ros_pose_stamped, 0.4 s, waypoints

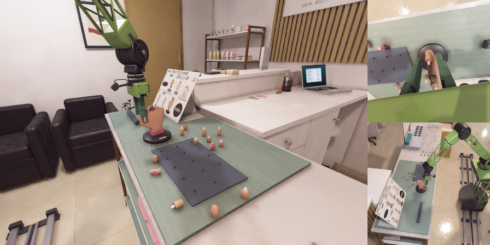R 825 268 136, 0 0 -100, 10 100 0, 33. Base. Camera 525 -340 362, 61 70 -37, 74 -67 -3
pose: {position: {x: 0.8247, y: 0.2683, z: 0.1358}, orientation: {x: 0.049, y: 0.999, z: 0.000, w: 0.001}}
gripper: {position: 0.0331}
base: {forward: 0.0000, left: 0.0000, turn_left: 0.000}

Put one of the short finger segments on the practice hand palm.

pose: {position: {x: 0.8460, y: 0.2410, z: 0.1994}, orientation: {x: 0.049, y: 0.999, z: 0.000, w: 0.001}}
base: {forward: -0.0001, left: -0.0003, turn_left: 0.000}
